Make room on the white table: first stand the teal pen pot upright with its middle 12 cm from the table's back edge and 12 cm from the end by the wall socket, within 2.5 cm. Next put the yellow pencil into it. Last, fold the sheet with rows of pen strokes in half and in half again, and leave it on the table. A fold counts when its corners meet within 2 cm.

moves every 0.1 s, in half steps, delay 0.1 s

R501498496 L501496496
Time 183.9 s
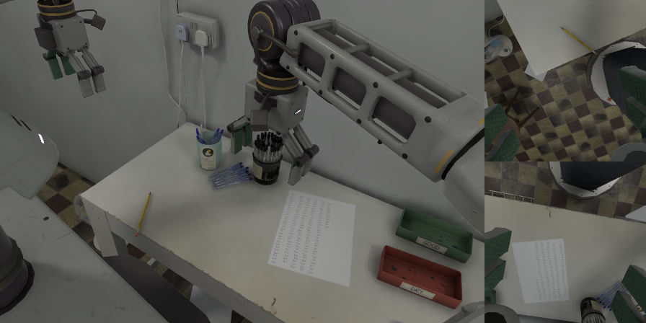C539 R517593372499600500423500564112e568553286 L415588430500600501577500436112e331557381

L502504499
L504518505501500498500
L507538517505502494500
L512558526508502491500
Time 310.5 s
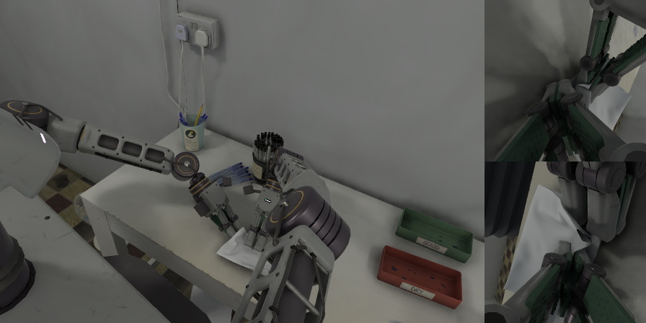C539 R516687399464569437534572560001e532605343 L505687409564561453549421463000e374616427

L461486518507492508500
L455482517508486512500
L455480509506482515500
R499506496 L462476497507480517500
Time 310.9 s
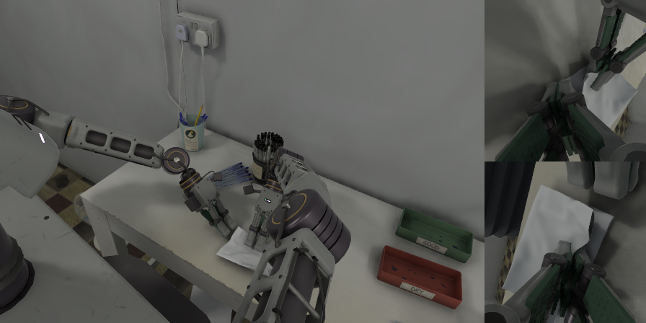C539 R517687399464569437534572560001e532606343 L497684413563567460556425464000e367612425

L472474483508478519500
L477472473508476521500
L479470471508476519500
R501506496 L481468470506476519500
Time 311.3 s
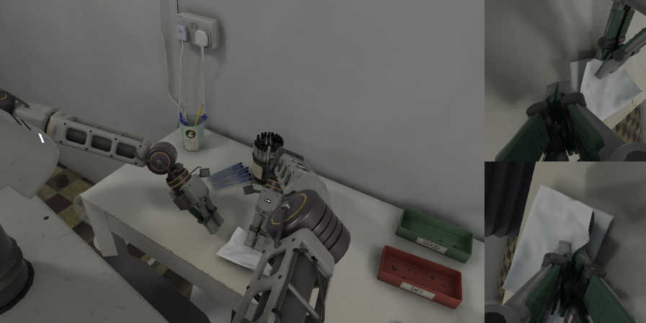C539 R517687399464569437534572560001e532606343 L490679410559577474571436471000e360605423

L480468468506474521500
L484468467506472521500
L492472467504470522500
L505480467502470522500
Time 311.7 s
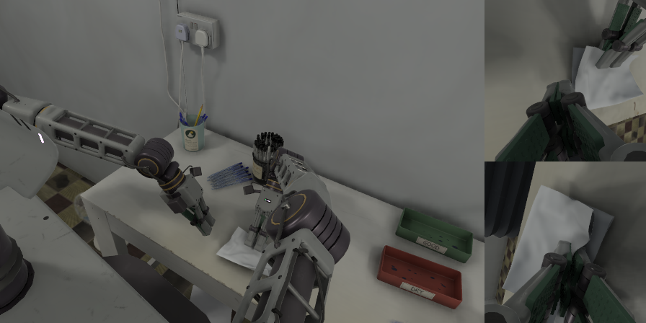C539 R517687399464569437534572560001e532606343 L485673403551585489584448483000e359601423

L518490470500470521500
L526494469497468520500
L529494471497468520500
L528494469497468520500
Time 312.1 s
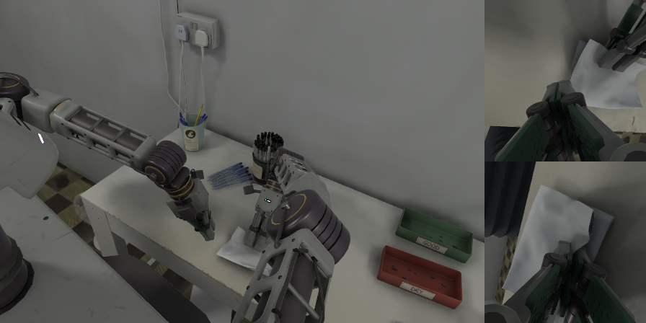C539 R517687399464569437534572560001e532606343 L488670397538592499592462505000e373599428

L528494469497468520500
L531494470497468520500
L531496472497468520500
L531498470497470518500e585488500
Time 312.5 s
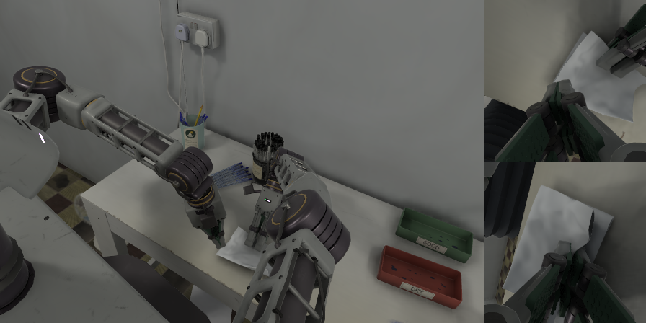C539 R517687399464569437534572560001e532606343 L495669391523597505593477528000e393597432

L532500474496468514500
L537502477497466511500
R499506496 L539506478494466508500
L542508479493466506500
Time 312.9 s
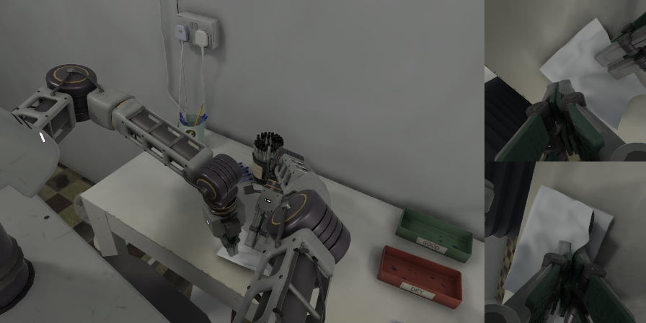C539 R517687399464569437534572560001e532606343 L502670385510599506585488552000e411595431

L540510480493464506500
L540510480495466506500
L538510480495468506500
L534508482495470506500
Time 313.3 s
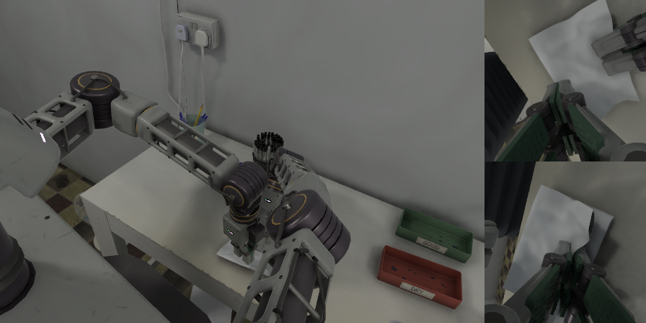C539 R517687399464569437534572560001e532606343 L511672381504600503568495573000e424598428

L526504488497478503500
L514500492499488502500
L505500496
hold
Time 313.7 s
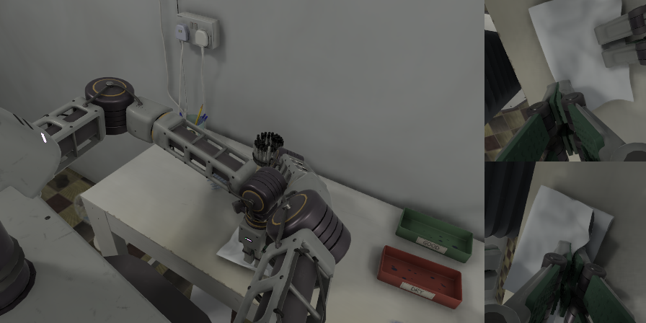C539 R517687399464569437534572560001e532606343 L517674378499600500555500584000e431600426

L500498500499500498500
hold
L501500498502500499500
L503506495505500496500
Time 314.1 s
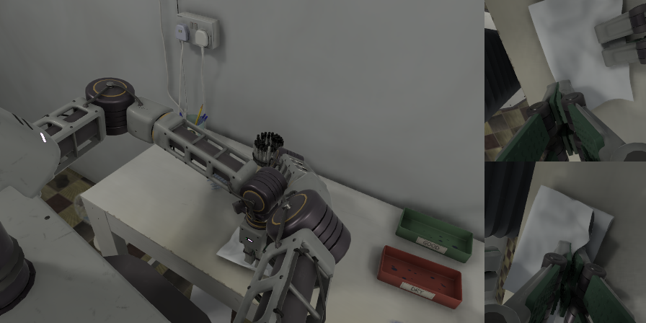C539 R517687399464569437534572560001e532606343 L517674378500600500555500584000e431600426

L503512495507500496500
L502518493507500496500
L500522492505500496500
L498524492
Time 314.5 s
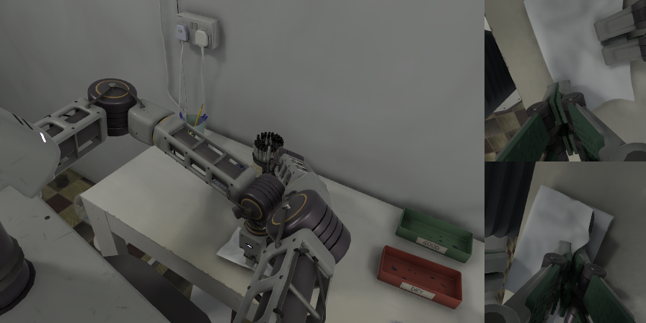C539 R517687399464569437534572560001e532606343 L518677378503600505554495584000e432601425

L498522492
L498520494
L496518495
L496514495
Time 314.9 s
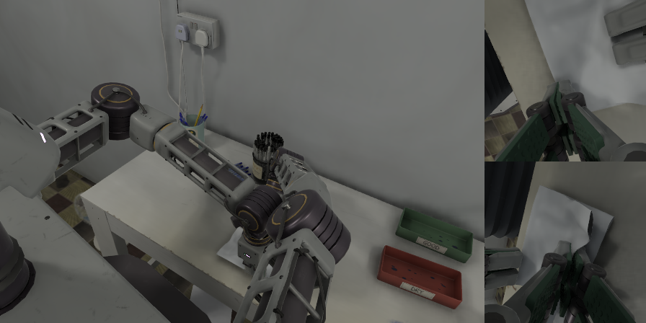C539 R517687399464569437534572560001e532606343 L518682376503600506555493584000e433603425

L499508496
hold
L499500498
hold
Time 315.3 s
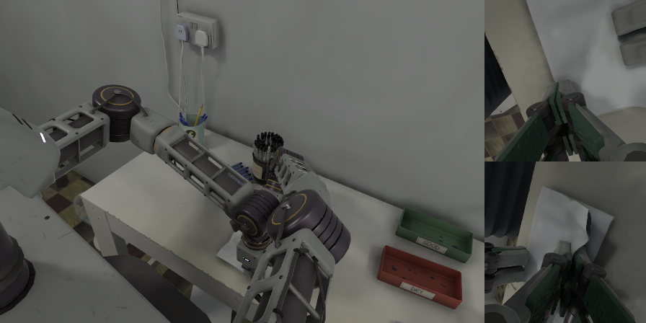C539 R517687399464569437534572560001e532606343 L517684376503600506555493584000e433604425

hold
L499502498
L499506498
L499510496e504498499
L498516494e504500499
